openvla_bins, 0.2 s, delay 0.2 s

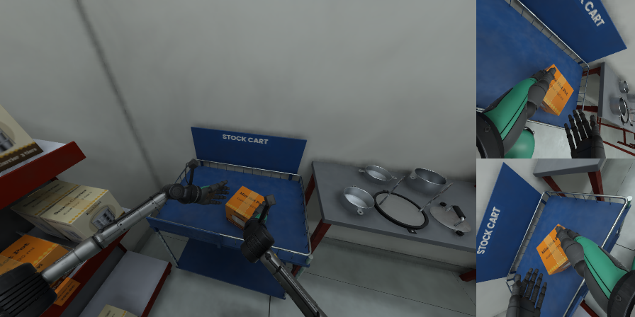R 24 173 590, -54 -22 81, 76 28 58, 30, tips 55 104 74, 27 144 97, 5 153 102, -17 145 97, -40 123 85. L -22 155 612, 93 35 5, 4 3 -100, 29, tips 56 -104 74, 26 -143 97, 5 -154 101, -17 -145 98, -40 -123 85. Base. Head 0 36. Camera 1428, 0 -79 -61

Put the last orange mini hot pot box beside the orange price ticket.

128 128 128 128 128 128 79 128 128 128 128 128 128 128 128 128 128 128 128 128 128 128 128 128 128 128 128 128 79 128 128 128 128 128 128 128 128 128 128 128 128 128 128 128 128 128 128 128 128
